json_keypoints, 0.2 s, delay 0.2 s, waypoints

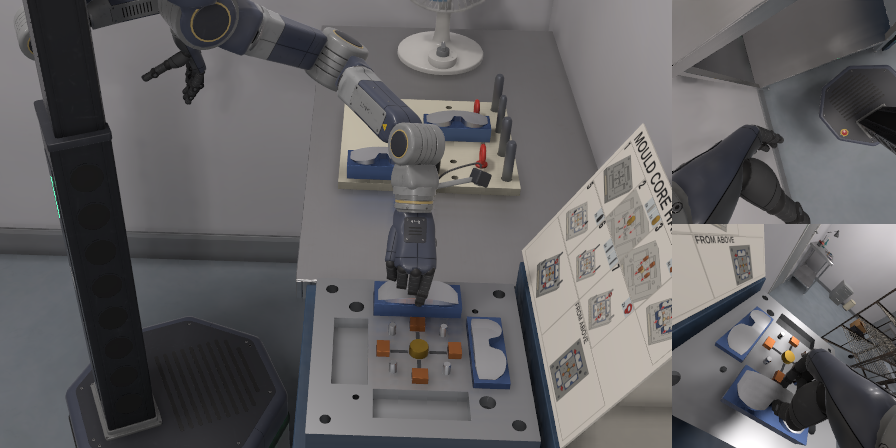R 312 -568 90, 3 5 -100, -43 -90 -6, 7, tips 15 32 124, 15 63 125, 6 45 63, -10 42 56, -22 42 51. L 116 257 63, -67 14 -73, -75 -9 66, 96, tips 15 12 123, 21 -106 124, 4 -106 125, -13 -107 122, -28 -104 102. Base. Camera -243 -1524 1087, 31 72 -62, 92 -39 1
{"right": {"points": [308.7, -573.9, 209.7, 317.5, -555.5, 90.7, 306.0, -579.9, 89.1], "thumb": [14.8, 31.8, 123.9], "index": [15.2, 62.9, 125.0], "middle": [6.4, 44.7, 62.8], "ring": [-10.4, 42.4, 56.2], "little": [-21.8, 41.6, 51.1]}, "left": {"points": [196.4, 240.1, 151.0, 73.3, 251.3, 101.4, 159.7, 262.0, 24.8], "thumb": [15.1, 12.0, 123.1], "index": [21.1, -105.7, 124.2], "middle": [4.0, -106.2, 125.3], "ring": [-12.5, -106.9, 121.5], "little": [-28.1, -104.4, 102.2]}, "base": [0.0, 0.0, 0.000]}

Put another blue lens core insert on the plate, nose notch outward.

{"right": {"points": [307.5, -571.0, 203.7, 314.9, -556.0, 84.4, 306.4, -574.1, 83.3], "thumb": [19.8, 69.6, 104.2], "index": [23.3, 25.5, 103.8], "ring": [-9.7, 41.9, 56.7], "little": [-21.1, 40.8, 51.7]}, "left": {"points": [196.1, 242.0, 151.7, 73.1, 251.7, 101.1, 160.0, 262.0, 24.9]}, "base": [0.7, -0.1, 0.001]}
